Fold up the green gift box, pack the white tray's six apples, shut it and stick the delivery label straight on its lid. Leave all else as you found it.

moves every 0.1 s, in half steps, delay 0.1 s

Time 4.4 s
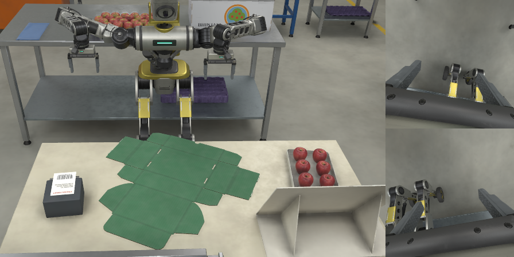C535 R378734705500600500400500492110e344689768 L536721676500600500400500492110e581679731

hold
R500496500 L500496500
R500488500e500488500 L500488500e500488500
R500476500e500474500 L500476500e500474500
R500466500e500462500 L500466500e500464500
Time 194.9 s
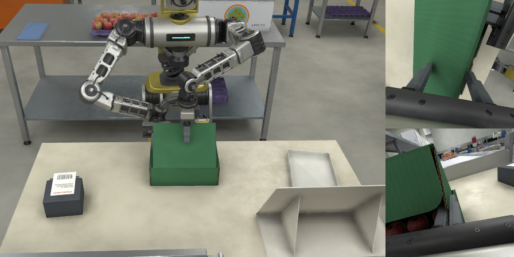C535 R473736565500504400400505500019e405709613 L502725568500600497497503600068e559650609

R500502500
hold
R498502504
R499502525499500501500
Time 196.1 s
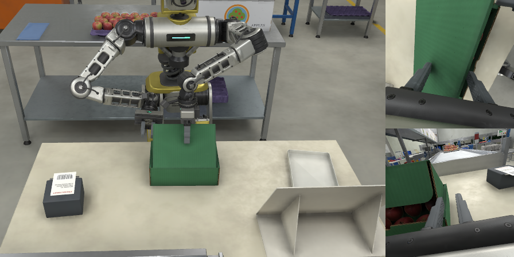C535 R461733577504517401401487494024e390706624 L502730570501598479496521598071e561647610

R436484477515488532500 L501536513472500499497
R440488476511486533500 L501534510476500497508
R446494476507484534500 L501528510485500498510e487498498
R447496475504484534500 L501516510500500500507e493500498
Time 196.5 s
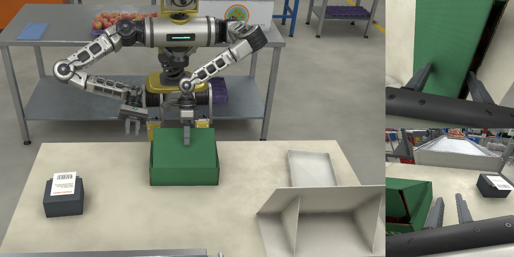C535 R448731572508527404409464482024e376691630 L502737573502592461496539592081e559646610

R447496475503484533500 L501506510514500501511e500500500
R446496476503484533500 L499506517525500501500e507510499
R446496476504482534500 L498508521528500501508e509516498
R446494476504482534500 L497524524525502501500
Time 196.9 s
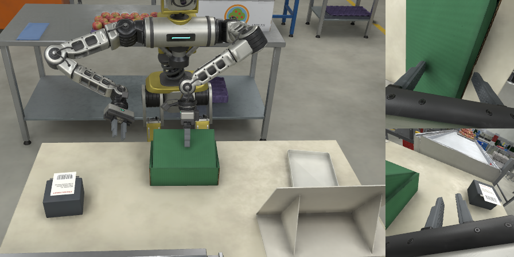C535 R436730567513532406424443470024e368679639 L502738576501597474495526596101e560648610

R444496477503484533503 L498540521520502501500
R444496477503484533500 L498548515
R442496477501482534500 L499546511
R440496479504482534500 L500528506
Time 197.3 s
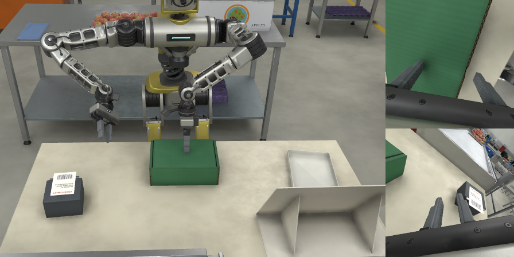C535 R424729562516537409445427460027e364672649 L502745578501598481496519598100e560654609

R437498478504484534500 L500512506504500499497
R436500477503484533500 L500490506511500501500
R436500477503482533500 L501464504517498501494
R435496478504482534500 L504444496515492502500e511478506
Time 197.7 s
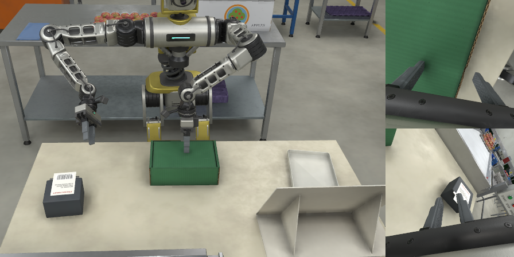C535 R410729558517544412471417453027e363668656 L502742579501599485495515599093e561653609

R435498478502484536500 L508444490512484505493e515476508
R435500478502484536500 L512464486508474506500e517488507
R437500481504484534500 L518484484504466507493e518498505
R448498485503486527500 L519492485501462507500e515496505
